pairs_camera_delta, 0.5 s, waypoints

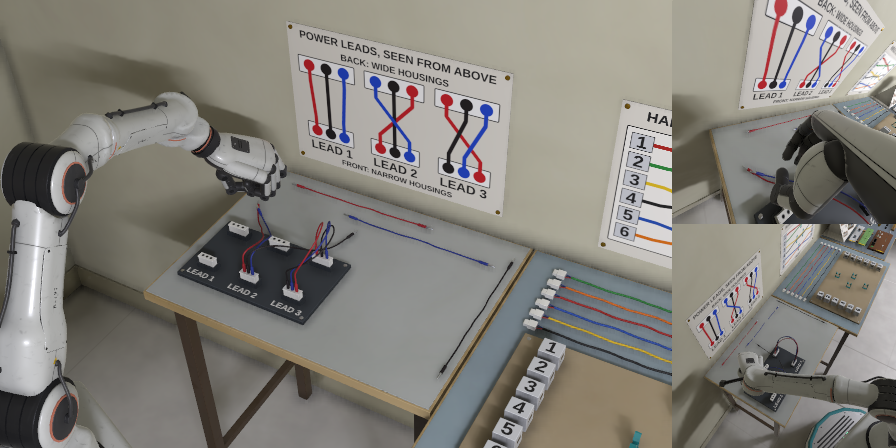R -173 -71 1913, 3 62 78, 99 -12 6, 5, tips 24 48 155, 25 86 157, 9 62 105, -14 57 94, -30 56 85. Base. Camera 2030, -6 -77 -64

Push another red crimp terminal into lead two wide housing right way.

position x=+9 y=+30 z=+51 rotation rx=+10.1 ry=-6.7 rz=-3.4 grip=-1 thumb thumb_x=+0 thumb_y=+0 thumb_z=+0 index index_x=+0 index_y=+0 index_z=+0 middle middle_x=+0 middle_y=+0 middle_z=+0 ring ring_x=+0 ring_y=+0 ring_z=+0 little little_x=+0 little_y=+0 little_z=+0
